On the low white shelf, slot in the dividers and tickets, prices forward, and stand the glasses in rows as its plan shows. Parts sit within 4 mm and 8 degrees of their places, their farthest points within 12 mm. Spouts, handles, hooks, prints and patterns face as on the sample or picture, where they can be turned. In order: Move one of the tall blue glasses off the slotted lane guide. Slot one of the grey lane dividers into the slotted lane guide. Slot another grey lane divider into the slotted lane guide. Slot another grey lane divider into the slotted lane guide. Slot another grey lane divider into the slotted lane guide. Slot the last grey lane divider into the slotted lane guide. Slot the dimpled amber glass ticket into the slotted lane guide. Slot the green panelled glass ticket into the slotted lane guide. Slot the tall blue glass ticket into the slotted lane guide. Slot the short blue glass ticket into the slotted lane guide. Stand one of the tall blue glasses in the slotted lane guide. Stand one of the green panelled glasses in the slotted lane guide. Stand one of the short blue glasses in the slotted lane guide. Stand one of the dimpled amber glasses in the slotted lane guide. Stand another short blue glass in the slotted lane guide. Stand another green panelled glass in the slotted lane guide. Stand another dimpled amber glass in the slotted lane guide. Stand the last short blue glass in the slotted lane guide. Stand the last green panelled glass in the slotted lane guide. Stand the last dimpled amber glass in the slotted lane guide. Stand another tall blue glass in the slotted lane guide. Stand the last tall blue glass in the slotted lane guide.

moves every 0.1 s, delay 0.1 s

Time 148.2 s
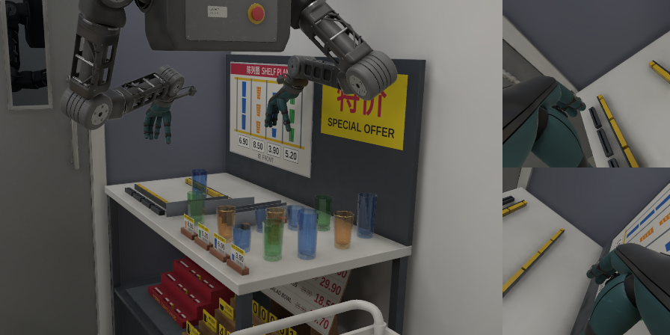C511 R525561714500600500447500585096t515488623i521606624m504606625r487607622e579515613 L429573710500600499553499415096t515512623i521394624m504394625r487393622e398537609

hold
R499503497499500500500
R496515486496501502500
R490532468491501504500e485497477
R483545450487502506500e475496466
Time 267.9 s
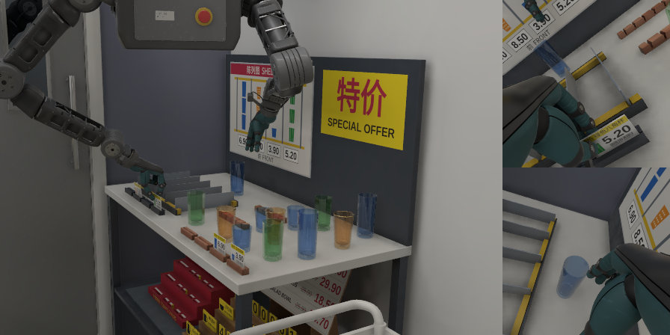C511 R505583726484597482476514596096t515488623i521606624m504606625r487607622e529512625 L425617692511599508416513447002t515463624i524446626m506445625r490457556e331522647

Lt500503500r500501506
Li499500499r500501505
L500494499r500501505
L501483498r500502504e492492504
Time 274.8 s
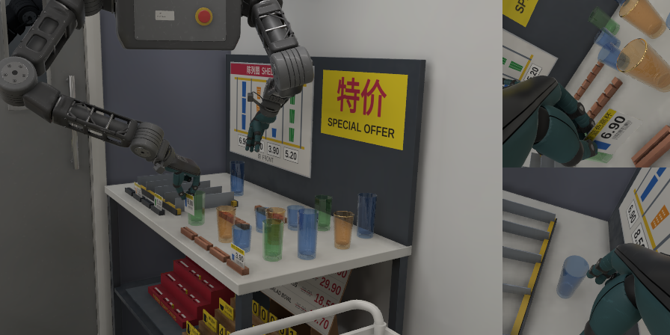C511 R505583726484597482476514596096t515488623i521606624m504606625r487607622e529512625 L456601637493592537412512455000t515461624i524448625m506448625r490457556e354522607

L470498553
L469498553
L470499553499500500500e476498526
L470499553e476498530
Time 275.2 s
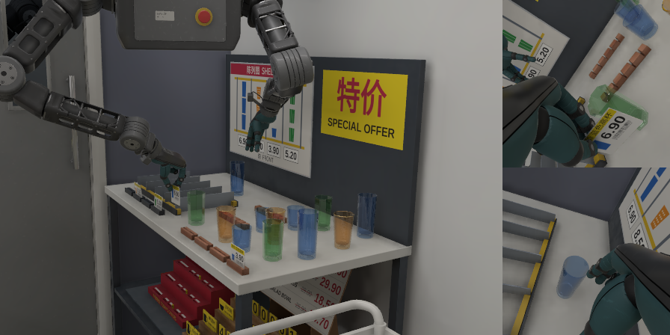C511 R505583726484597482476514596096t515488623i521606624m504606625r487607622e529512625 L443601659494593536412512455000t515461624i524448625m506448625r490457556e344521615

L470498554499499499500
L470498553
L470498553499500499500
L470499554499500500500
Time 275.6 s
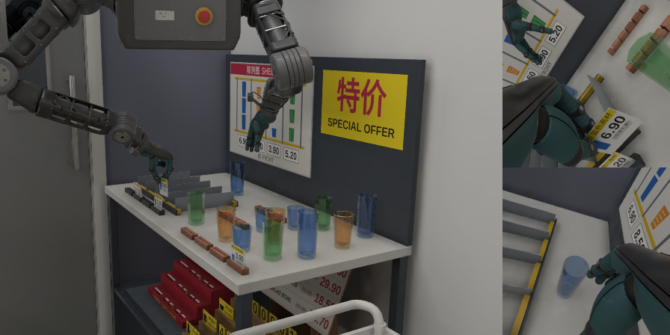C511 R505583726484597482476514596096t515488623i521606624m504606625r487607622e529512625 L431600680494594535412512454000t515461624i524448625m506448625r490457556e335519626

L470499554498500500500
L470499552
L470498552499500499500e482489538
L469498553499500499500e484487538
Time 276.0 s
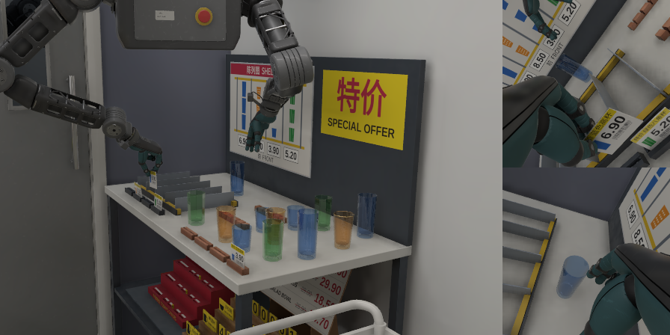C511 R505583726484597482476514596096t515488623i521606624m504606625r487607622e529512625 L419599701495594533412511454000t515461624i524448625m506448625r490457556e327517639

L470498554
L470500553498500500500
L470502552
L470504553
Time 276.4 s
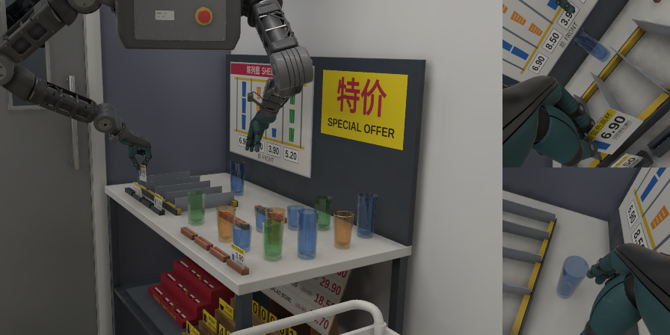C511 R505583726484597482476514596096t515488623i521606624m504606625r487607622e529512625 L407599722495595532412511454000t515461624i524448625m506448625r490457556e321512654

L471508552499500499500
L473513548498500499500
L477519542
L483523530
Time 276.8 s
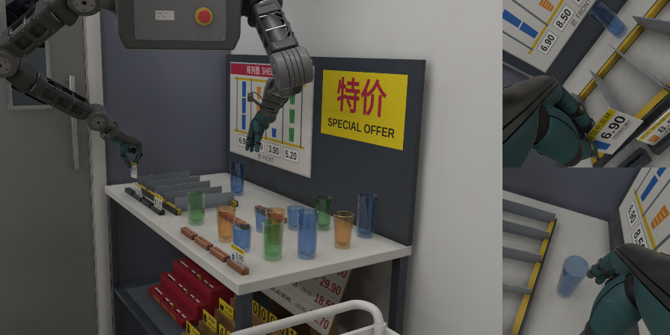C511 R505583726484597482476514596096t515488623i521606624m504606625r487607622e529512625 L395602742496595530412511454000t515461624i524448625m506448625r490457556e320506670

L491526515
L497521505
L500511500
hold
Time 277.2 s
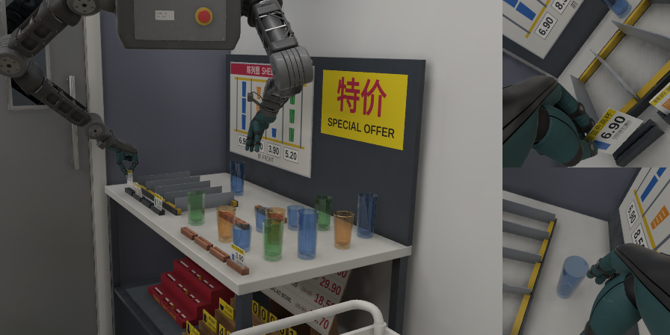C511 R505583726484597482476514596096t515488623i521606624m504606625r487607622e529512625 L390611751496595529412511453000t515461624i524448625m506448625r490457556e324508679

hold
L500500500
L500501500
L500502500500499500500
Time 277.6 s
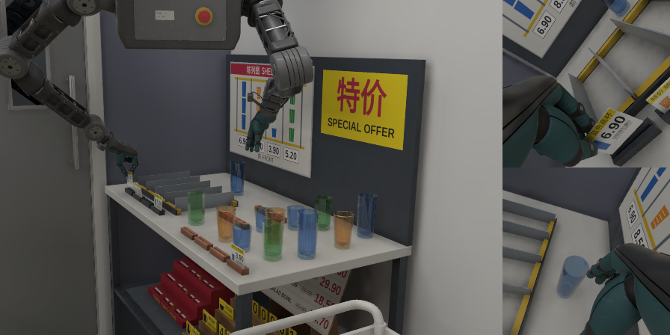C511 R505583726484597482476514596096t515488623i521606624m504606625r487607622e529512625 L390612751496595530412511453000t515461624i524448625m506448625r490457556e324508679

L500503500501498500500
L500503500
L500504500501499500500t502489496
L500504501501499500500
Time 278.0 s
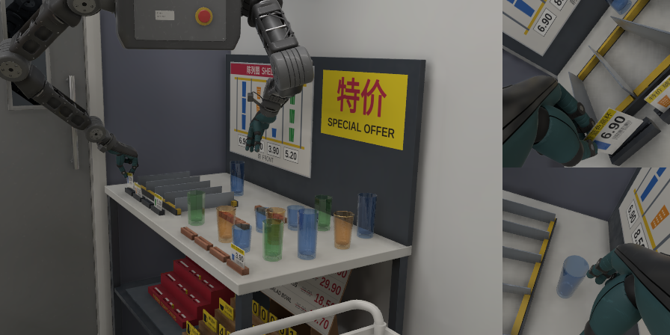C511 R505583726484597482476514596096t515488623i521606624m504606625r487607622e529512625 L390613751496595530413511452000t515461624i524448625m506448625r490457556e325510677

L500507500
L500507500
L499506501501500501500
L502505500504500502500
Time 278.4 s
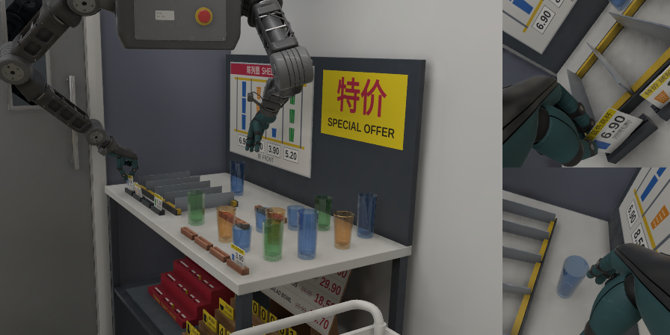C511 R505583726484597482476514596096t515488623i521606624m504606625r487607622e529512625 L390615751495595531413512451000t515461624i524448625m506448625r490457556e326512676

L502505497505500503500
L503505495507500504500
L502504496507500504500
L502504496505500503500
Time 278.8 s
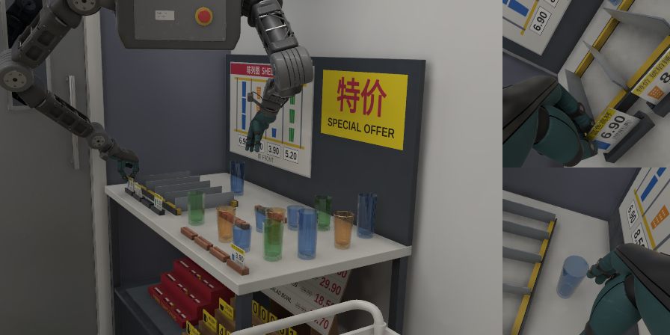C511 R505583726484597482476514596096t515488623i521606624m504606625r487607622e529512625 L391617750491592538413511452000t515461624i524448625m506448625r490457556e328517670

L500501499
hold
hold
Lt501495499i499503499m500503499
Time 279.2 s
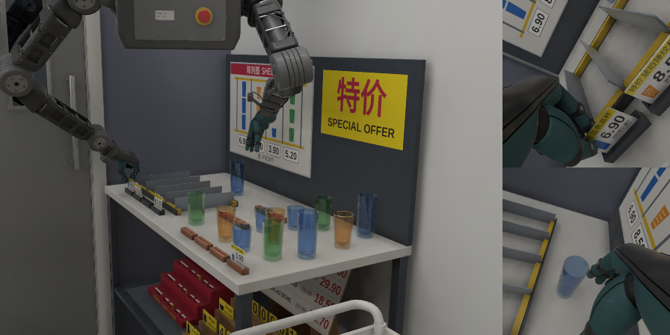C511 R505583726484597482476514596096t515488623i521606624m504606625r487607622e529512625 L391618750489591541413511453000t515460624i524448625m506448625r490457556e330520666

Lt499500500i500501500m500501500
Lt500502500i500498500m500498500
Lt500504500i500495500m500496500
Lt500507500i502487501m500490500r500501502
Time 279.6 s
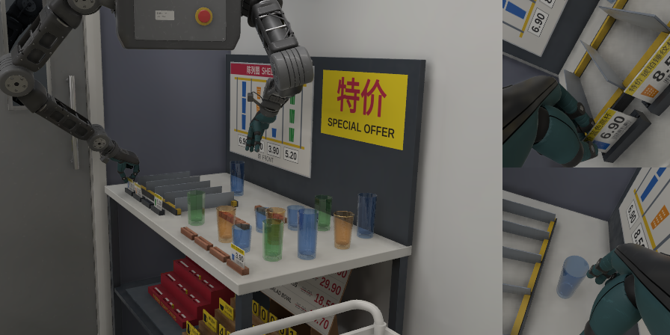C511 R505583726484597482476514596096t515488623i521606624m504606625r487607622e529512625 L391618750489591541413511453001t515463624i524447625m506447626r490457556e330520666

Li500492500m500492500r500502506
Lt500502500r500502508
L500500500m500499500r500502506
L501494499r500501504
